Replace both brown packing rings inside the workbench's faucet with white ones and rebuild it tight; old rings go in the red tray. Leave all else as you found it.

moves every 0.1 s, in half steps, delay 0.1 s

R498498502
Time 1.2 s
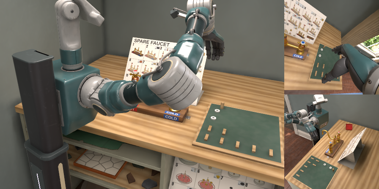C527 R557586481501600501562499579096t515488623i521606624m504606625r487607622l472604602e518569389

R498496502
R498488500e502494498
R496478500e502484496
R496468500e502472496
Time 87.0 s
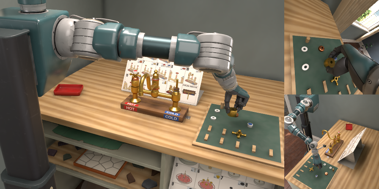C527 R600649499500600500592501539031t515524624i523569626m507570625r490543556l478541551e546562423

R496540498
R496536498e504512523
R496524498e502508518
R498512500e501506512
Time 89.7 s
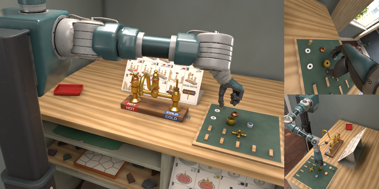C527 R590638502500600500593500538046t515516624i524577626m507577625r490541566l479540559e545559418

R416448531
R414452531
R412454531
R410456531
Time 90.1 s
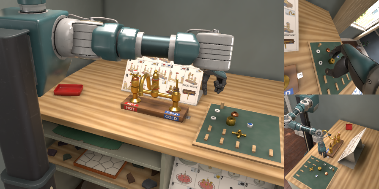C527 R575628508500600500593500537046t515516624i524577626m507577625r490541566l479539560e545558418

R410458533
R410460533
R408464533
R410470531
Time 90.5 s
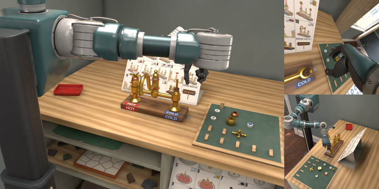C527 R553619516500600500593500537046t515516624i524577626m507577625r490541566l479539560e547560426

R416480529e507502551
R440500520
R471524509
R492542499
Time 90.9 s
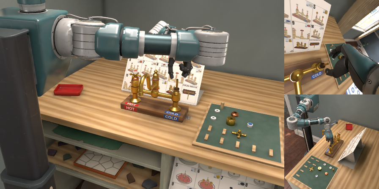C527 R541618521500600500593500537046t515516624i524577626m507577625r490541566l479539560e547560433

R498546496
R496544498
R496540500
R496530500
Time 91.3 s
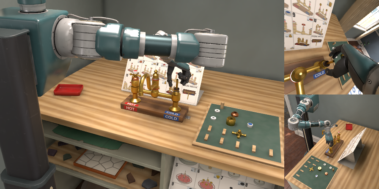C527 R541629521500600500593500537046t515516624i524577626m507577625r490541566l479539560e547563435

R498520498
R498510498
hold
hold
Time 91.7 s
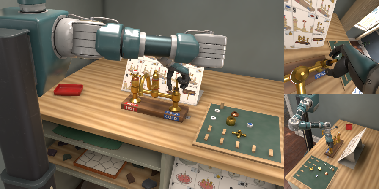C527 R541632521500600500593500537046t515516624i524577626m507577625r490541566l479539560e547564436

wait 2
Rt500503500i500496499m500497500
Rt500505500i500493499m500495500
Rt500505500m500495500
Rt500505500i500496500m500495500
Rt500504500i500496500m500495500
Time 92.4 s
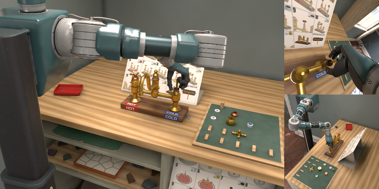C527 R541632521500600500593500537034t515521625i524570625m507571625r490541566l479539560e547564436

Rt500504500i500496500m500495500
Rt500505500i500496500m500495500
Rt500505500i500496500m500495500
Rt500505500i500496500m500495500
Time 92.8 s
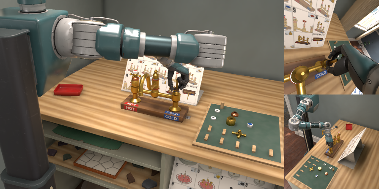C527 R541632521500600500593500537023t515527625i524565625m507564625r490541566l479539560e547564436

Rt500505500i500496500m500495500
Rt500501500i500496500m500499500
Ri500496500
Rt500500499i500496500
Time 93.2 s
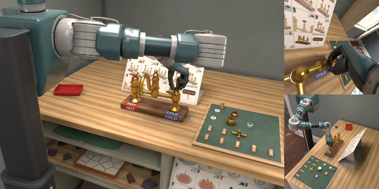C527 R541632521500600500593500537019t515528625i524561625m507563626r490541566l479539560e547564436

Rt500505499i499500500m500498499
Rt501509498i499499499m499496498r500500497l500501498
Rt501507499i499500499m500497499l500500497
Rt500505499i500498499r500500497
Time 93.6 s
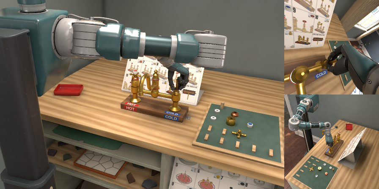C527 R541632521500600500593500537017t515530624i524561625m506562625r490541565l479539559e547564436

Rm500497499r500500497l500500498
Rl500501498
Rr500501498
hold
hold
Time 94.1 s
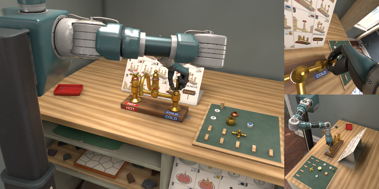C527 R541632521500600500593500537017t515530624i524561625m506563625r490541561l478540555e547564436

R498494498t500505499r500500499
R498490498m500496499l500500499
R496482500
R496476500t500506499
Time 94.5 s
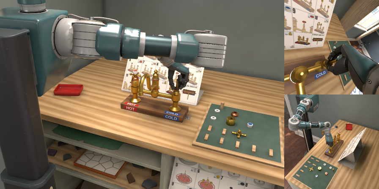C527 R541630521500600500593500537017t515530625i524561625m507562626r490541560l478540555e547563435

R496466500
R498454498r500500499
R498446500
R494442499
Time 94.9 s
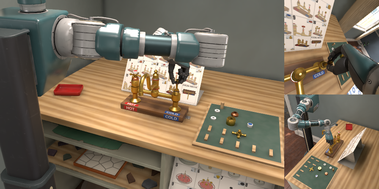C527 R541621521500600500593500537017t515530625i524561625m507562626r490541560l478540554e547562434

R483432506500494500500l501501499
R467428513500488500500
R437440524500484500500
R412460533500484500500e500492558
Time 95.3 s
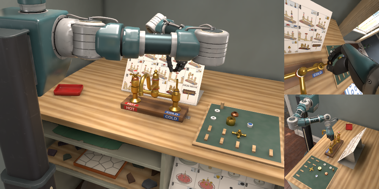C527 R537608523500600500591500542017t515530625i524561625m507562626r490541559l479541554e547560435

R399482540500482498500
R397496541500482498500
R395508539500482500500
R396514537500482502500
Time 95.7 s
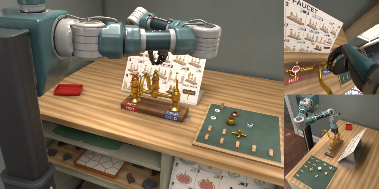C527 R513606532501600500583499555017t515530625i524561625m507562626r490541559l479541553e545561455

R398520538500482502500e473512586
R400522538500484500500e469512585
R399524540500484500500e463516585
R400528538500482500500e457516582
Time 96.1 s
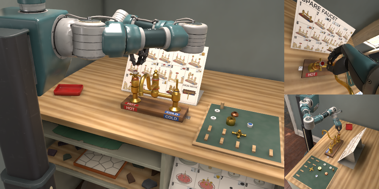C527 R494610540500600500577500564017t515530625i524561625m507562626r490541559l479541553e540563470

R400532538500482500500
R402532538502482500500
R402534536502482502500
R402534536502482500500e439520566
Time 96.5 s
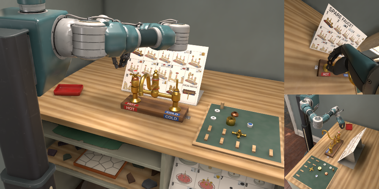C527 R471618550500600500566500575017t515530625i524561625m507562626r490541559l479541553e526569491

R402538536500482500500e435516564
R403538538500482500500
R404540536502484500500
R404540534502484500500
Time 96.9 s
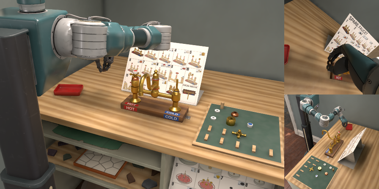C527 R450626558500600500556500583017t515530625i524561625m507562626r490541559l479541553e511573504

R406542534502482502500e427522541
R406544536500482502500e428518537
R408546537502482500500
R408548535502482500500
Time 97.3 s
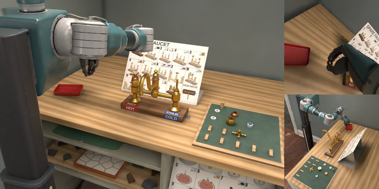C527 R430636566500600499545500589017t515530625i524561625m507562626r490541559l479541553e495578512

R408550535502482500500
R412554533502482500500e420524518
R423558528502484500500
R439558524502486502500e440538500
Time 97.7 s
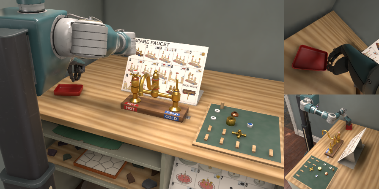C527 R414646572500600500534500594017t515530625i524561625m507562626r490541559l479541553e482583515

R467552513e463552488
R490544503e482554482
R500538498e492548481
R502532498e494534485
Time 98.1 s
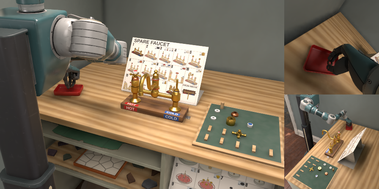C527 R407658575500600500530500595017t515530625i524561625m507562626r490541559l479541553e473594512

R500522498e495522489
R500514498e495518491
Re497512494
hold
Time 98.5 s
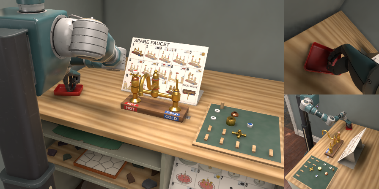C527 R407662575500600500530500595017t515530625i524561625m507562626r490541559l479541553e472597511

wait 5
R500500498
hold
hold
hold
R498500498
R498502498
R498504498
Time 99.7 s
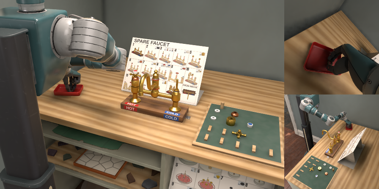C527 R408662575500600500530500595017t515530625i524561625m507562626r490541559l479541553e472598510

R498506498
R500506498
R500504498
R500504498500500498500
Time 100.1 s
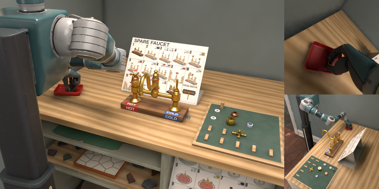C527 R408663575499600500530500595017t515530625i524561625m507562626r490541559l479541553e472599510

R498506498
R498506498
R500500498
hold
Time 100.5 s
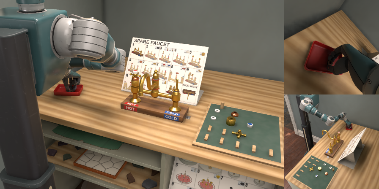C527 R408664575500600500530500595017t515530625i524561625m507562626r490541559l479541553e471599510

hold
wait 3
Rt500504499i500499500m500497499
Rt500501500i500499500m500499500
Rt500499500i500501500m500501500
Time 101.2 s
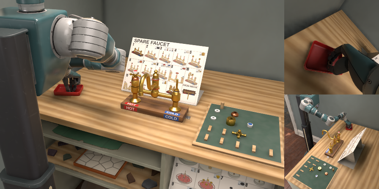C527 R408664575500600500530500595017t515530625i524561625m507562626r490541559l479541553e471599510

Rt500498500i500502500m500502500
Rt500498500i500503500m500503500
Rt500497500i500503500m500503500
Rt500495500i500504500m500505500r500500502l500500502
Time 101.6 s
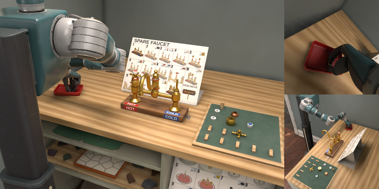C527 R408664575500600500530500595021t515528625i524563625m507565626r490541559l479541553e472599510

Ri500504500l500499504
Rm500503499
Rr500500502l500498503
R498494498l500499502
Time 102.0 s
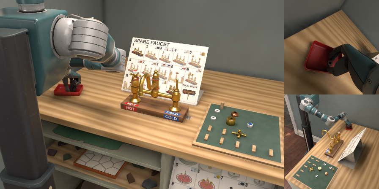C527 R408664575500600500530500595029t515525625i524567625m507569625r490541561l479540557e472599510

R498484498m500499500r500500502
R498472500t500500499r500500502l500500501
R500464500t500502499
R500460498t500502500r500500502
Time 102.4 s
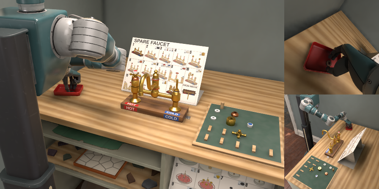C527 R408661575500600500530500595029t515524624i524568625m507569625r490541564l478539559e472598510

R498464498
R498474498r500499501
R498488498
hold
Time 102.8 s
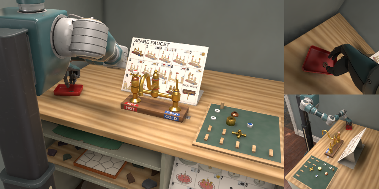C527 R408653575500600500530500595027t515526624i524568625m507568625r490540566l478539559e474595511

hold
Ri499501501
Rt500493501i499509502m499493496
Rt500480502i497522502m498482482
Rt500469500i495530499m499478466
Rt500470497i494528496m501484459
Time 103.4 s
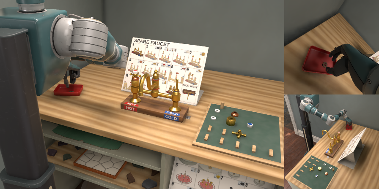C527 R408653575500600500530500595041t515513626i522584628m505554613r490540566l478539559e474595511

Ri494516496m501494470
Ri496507498m501498487
Rm500500495
hold
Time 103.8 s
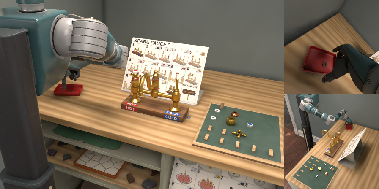C527 R408653575500600500530500595071t515489623i515606624m506543577r490540566l478539559e474595511

hold
Rm500500499
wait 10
R504480498500502500500t500504501i500499500
R512458499500506500500t500512502i500494502e513478507
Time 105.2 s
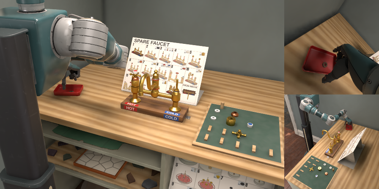C527 R408653574500600500530500595071t515488623i515606624m506544574r490540566l478539559e474595512

R536442498500510500500t500515501i500489502e533470508
R562434499500512500500t500514496i500485499
R583440497500514500500t500511491i500488497
R593450496500514500500t501512483i500491490
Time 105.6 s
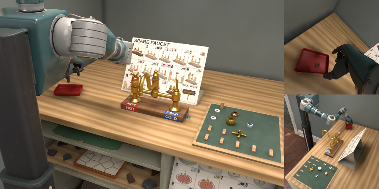C527 R415642575500600500536500593050t515504624i515593626m506544574r490540566l478539559e481590512

R599460494498516500500i501490484e574478482
R603466495498516500500t501510491i501490486e575476478
R604472491500514498500t500504497i501490492
R604474489500514498500t500504499i500497498
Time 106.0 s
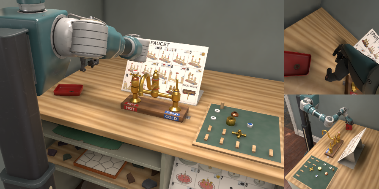C527 R439632574500600500547500588027t516518607i516577608m506544574r490540566l478539559e501585507

R602480487498516500500t500503500i500496500
R602484487498516500500t500501499i500498499m500500499e567484459
R602486483500514498500t501500500i500498500m501500500e565482455
R603486481500514498500t500499500m501500500e564484450
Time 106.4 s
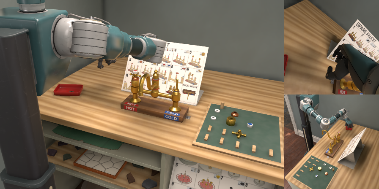C527 R459629571500600500556500583022t516521606i517572608m506544574r490540566l478539559e512583500

R603490477500514500500t500501500i500497500m500500498r500500498l501501499e560488446
R603492475500514500500t500501500i500499500m499500500r499500500l501500501e558486442
R602494470500516500500t500503499i500498499m499500500l501500500
R600496468498516500500t500501500i500501500m500500501l500500501
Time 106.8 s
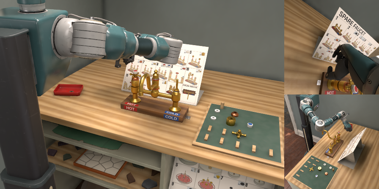C527 R485626566500600500565500576021t516521606i517570607m506544573r490540565l479539559e528579485

R598498464498514500500r500500501
R600498462500514498500
R599500460500516498500e539484432
R597502456500516500500e535482431
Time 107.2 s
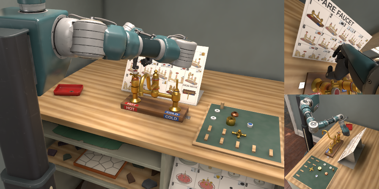C527 R504626560500600500572500569020t516522606i517571607m506544574r490540566l479539560e535578475

R595504454500514500500e531482431
R594506451500514500500e527484430
R592508447500516500500e523482430
R590510445500516500500
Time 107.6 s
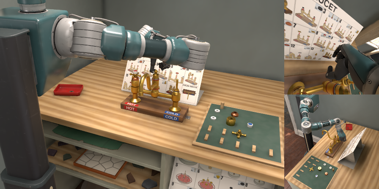C527 R526627550500600500579500561020t516522606i517571607m506544574r490540566l479539560e542574460

R588512443500514498500
R588514443500514498500
R587516441500514500500
R585518439500516500500
